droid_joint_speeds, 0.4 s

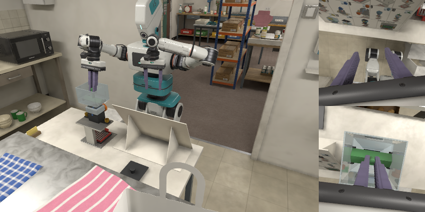R joints 115 21 -94 76 -79 93 -125, 555 -97 316, 23 0 -97, 0 -100 1, 13. L joints 119 45 -88 111 -62 103 86, 369 179 318, 0 0 -100, 27 -96 0, 66. Torso joints 318. Base. Camera 1348 706 810, -78 -39 -48, -45 89 0

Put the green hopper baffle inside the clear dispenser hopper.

[-0.01, 0.02, 0.00, 0.02, -0.01, -0.02, 0.01, 0.77, 0.00, 0.00, 0.00, 0.00, 0.00, 0.00, 0.00, 0.49, 0.000, 0.000, 0.000, 0.000]
